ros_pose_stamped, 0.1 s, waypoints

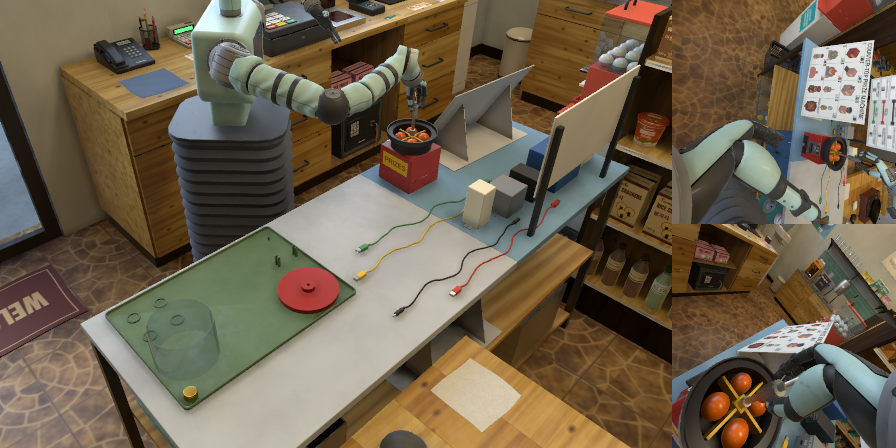R 563 -77 269, 0 0 -100, 63 77 0, 22, tips 12 22 104, 20 56 105, 6 57 105. L 299 301 374, 36 -93 -8, -39 -23 89, 81, tips 13 10 103, 18 -89 104, 3 -90 105. Base. Camera 342 -1691 1063, -1 79 -62, 100 2 1
right_pose: {position: {x: 0.5632, y: -0.0772, z: 0.2690}, orientation: {x: -0.337, y: -0.941, z: 0.001, w: 0.000}}
right_gripper: {position: 0.0219}
right_thumb: {thumb_x: 0.0121, thumb_y: 0.0218, thumb_z: 0.1040}
right_index: {index_x: 0.0199, index_y: 0.0559, index_z: 0.1051}
right_middle: {middle_x: 0.0055, middle_y: 0.0566, middle_z: 0.1050}
left_pose: {position: {x: 0.2992, y: 0.3008, z: 0.3738}, orientation: {x: 0.735, y: -0.033, z: 0.272, w: 0.620}}
left_gripper: {position: 0.0806}
left_thumb: {thumb_x: 0.0127, thumb_y: 0.0103, thumb_z: 0.1033}
left_index: {index_x: 0.0178, index_y: -0.0890, index_z: 0.1043}
left_middle: {middle_x: 0.0034, middle_y: -0.0895, middle_z: 0.1053}
base: {forward: 0.0000, left: 0.0000, turn_left: 0.000}

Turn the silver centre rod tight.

right_pose: {position: {x: 0.5632, y: -0.0770, z: 0.2687}, orientation: {x: -0.343, y: -0.939, z: 0.002, w: 0.001}}
right_gripper: {position: 0.0143}
right_thumb: {thumb_x: 0.0130, thumb_y: 0.0252, thumb_z: 0.1040}
right_index: {index_x: 0.0199, index_y: 0.0535, index_z: 0.1050}
right_middle: {middle_x: 0.0055, middle_y: 0.0516, middle_z: 0.1050}
left_pose: {position: {x: 0.2996, y: 0.3012, z: 0.3736}, orientation: {x: 0.737, y: -0.038, z: 0.269, w: 0.619}}
left_middle: {middle_x: 0.0034, middle_y: -0.0894, middle_z: 0.1053}
base: {forward: 0.0001, left: 0.0001, turn_left: 0.001}
